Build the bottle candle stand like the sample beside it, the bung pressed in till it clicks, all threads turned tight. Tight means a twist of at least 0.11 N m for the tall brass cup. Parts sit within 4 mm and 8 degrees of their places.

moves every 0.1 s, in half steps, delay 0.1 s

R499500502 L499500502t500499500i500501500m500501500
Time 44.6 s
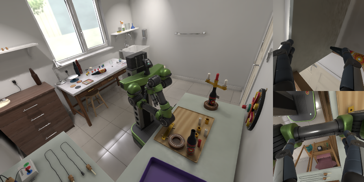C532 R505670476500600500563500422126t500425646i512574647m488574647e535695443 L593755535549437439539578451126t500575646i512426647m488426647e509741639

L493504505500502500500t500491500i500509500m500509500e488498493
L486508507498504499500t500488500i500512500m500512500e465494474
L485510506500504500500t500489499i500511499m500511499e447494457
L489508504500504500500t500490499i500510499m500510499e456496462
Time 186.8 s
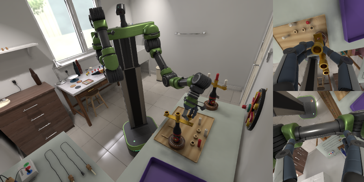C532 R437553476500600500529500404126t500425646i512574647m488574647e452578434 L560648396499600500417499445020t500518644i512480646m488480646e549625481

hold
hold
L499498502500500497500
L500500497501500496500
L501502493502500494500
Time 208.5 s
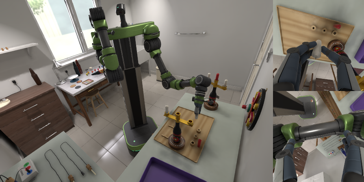C532 R437553476500600500529500404126t500425646i512574647m488574647e452579434 L585668423500600500448500414008t500513644i512487646m488489646e552646507

L445384447499486502500
L442388442500484500500
L436400433500482500500
L430416422500480500500
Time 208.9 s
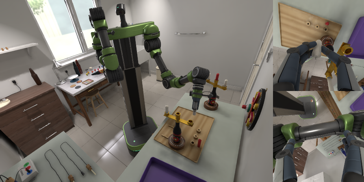C532 R437553476500600500529500404126t500425646i512574647m488574647e452579434 L576649414500600500454500411008t500513644i512487646m488489646e551638496

L428440418500480500500
L429464419500480500500
L442486432498484499500
L458502453497486500500
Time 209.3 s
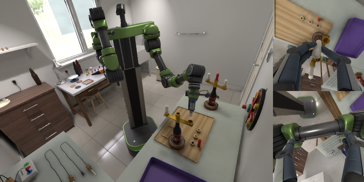C532 R437553476500600500529500404126t500425646i512574647m488574647e452579434 L563637399500600501466501406008t500513644i512487646m488489646e547629485

L477510474
hold
hold
Lt500480491i500519491m500519491
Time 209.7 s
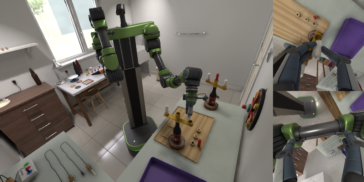C532 R437553476500600500529500404126t500425646i512574647m488574647e452578434 L559638393500600500471500404008t500513644i512487646m488489646e544627482

hold
hold
hold
hold
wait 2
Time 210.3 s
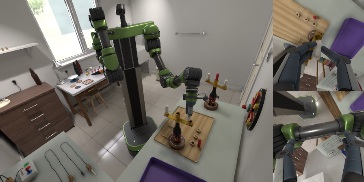C532 R437553476500600500529500404126t500425646i512574647m488574647e452578434 L559638393500600500471500404008t500513644i512487646m488489646e544627482

L500498503
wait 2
L503500503501500498500
L506500502505500497500
L510502500508500496500
L510504498508500496500
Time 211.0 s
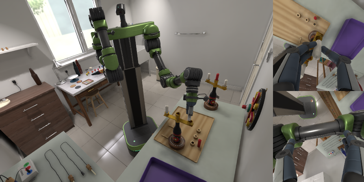C532 R437553476500600500529500404126t500425646i512574647m488574647e452578434 L559639393501600501471501404008t500513644i512487646m488489646e544627482

L510508498508500496500
L508508499
L504506501504500498500
L502506501
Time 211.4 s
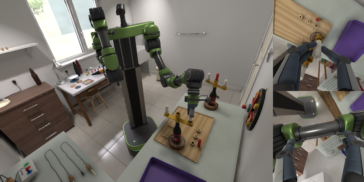C532 R437553476500600500529500404126t500425646i512574647m488574647e452578434 L561640393503600506471506405008t500513644i512487646m488489646e544625480

L500510503501500498500
L499512502
L499514502
L499512502
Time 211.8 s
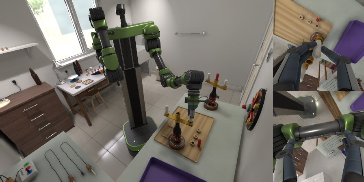C532 R437553476500600500529500404126t500425646i512574647m488574647e452578434 L561642393503600507471507405008t500513644i512487646m488489646e544625480

L500512503
L500512503
L500514503
L497514503
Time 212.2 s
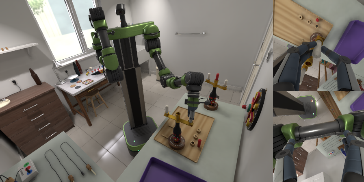C532 R437553476500600500529500404126t500425646i512574647m488574647e452578434 L561644393503600507471507405008t500513644i512487646m488489646e544626481

L497512503
hold
L500502503
hold
